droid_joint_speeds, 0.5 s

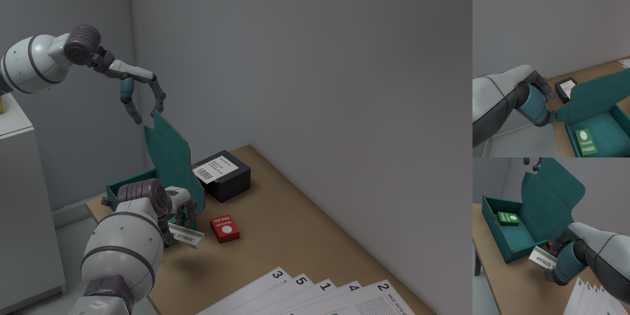R joints 137 61 -97 113 75 -50 25, 777 -200 121, 14 3 -99, 83 54 13, 37, tips 22 30 153, 30 87 154, 6 87 154. L joints 115 43 -54 95 70 -77 52, 875 147 232, 0 -39 -92, -100 1 0, 32, tips 21 -32 153, 30 -84 154, 6 -84 154. Torso joints 272. Base. Camera 242 -1318 1235, 43 68 -59, 85 -53 0

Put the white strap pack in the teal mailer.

[0.01, -0.52, -0.01, -0.27, 0.27, -0.10, -0.18, 0.82, 0.000, 0.000, 0.000, 0.000, 0.000, 0.000, 0.000, 0.000, 0.000, 0.01, 0.00, 0.00, 0.01, 0.00, -0.01, 0.01, 0.73, 0.000, 0.000, 0.000, 0.000, 0.000, 0.000, 0.000, 0.000, 0.000, -0.004, 0.000, 0.000, 0.000]
